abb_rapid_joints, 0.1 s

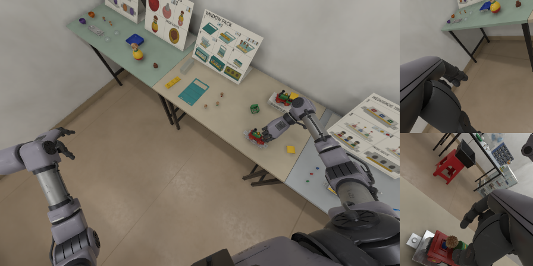R joints 3 46 78 88 -97 -125, 348 -459 101, 17 17 -97, -38 92 9, 21, tips 15 22 125, 23 72 126, 5 43 74, -11 40 66, -27 38 59. L joints 24 24 90 24 -77 0, 592 425 250, 0 0 -100, -100 0 0, 96, tips 15 12 123, 26 -105 124, 5 -106 125, -16 -106 122, -40 -102 103. Torso joints 595. Base. Camera 212 -20 882, 34 -13 -93, -36 -93 0
T_ROB_R: MoveAbsJ [2.7,45.7,77.6,88.1,-97.1,-124.6], vmax, fine, tool0;
T_ROB_R: g_MoveTo 20.9;
T_ROB_R: Set_thumb [14.8,21.7,124.6];
T_ROB_R: Set_index [22.7,71.7,126.1];
T_ROB_R: Set_middle [5.0,43.4,74.0];
T_ROB_R: Set_ring [-11.3,40.1,65.7];
T_ROB_R: Set_little [-27.1,37.9,59.5];
T_ROB_L: MoveAbsJ [24.0,24.4,90.3,24.4,-77.3,0.1], vmax, fine, tool0;
T_ROB_L: g_MoveTo 96.0;
T_ROB_L: Set_thumb [15.0,12.0,123.1];
T_ROB_L: Set_index [25.9,-105.4,124.4];
T_ROB_L: Set_middle [5.0,-106.2,125.3];
T_ROB_L: Set_ring [-16.1,-106.3,121.7];
T_ROB_L: Set_little [-39.7,-102.0,103.2];
Set_torso [594.6];
Set_base [0.0,0.0,0.0];

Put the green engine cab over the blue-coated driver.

T_ROB_R: MoveAbsJ [2.2,46.7,78.9,89.3,-96.9,-123.7], vmax, fine, tool0;
T_ROB_R: g_MoveTo 21.5;
T_ROB_R: Set_thumb [14.8,20.7,124.6];
T_ROB_R: Set_index [22.9,71.8,126.1];
T_ROB_R: Set_middle [5.0,43.5,73.4];
T_ROB_R: Set_ring [-11.5,40.0,65.2];
T_ROB_L: MoveAbsJ [24.0,24.4,90.3,24.3,-77.3,0.1], vmax, fine, tool0;
T_ROB_L: Set_thumb [15.0,11.9,123.1];
